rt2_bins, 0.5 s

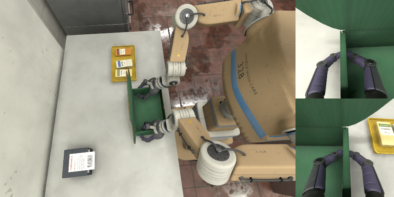R 526 -116 25, 71 -1 -70, 0 -100 1, 6, tips 0 -12 145, 0 10 145. L 523 114 23, 67 3 -74, 3 -100 -1, 6, tips 0 12 144, 0 -10 146. Base. Camera 510 262 867, -3 -38 -93, -100 7 1

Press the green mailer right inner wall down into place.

0 128 128 125 128 118 128 255 128 129 128 128 130 129 128 128 128 128 128 128 255 128 127 128 128 129 127 128 128 128
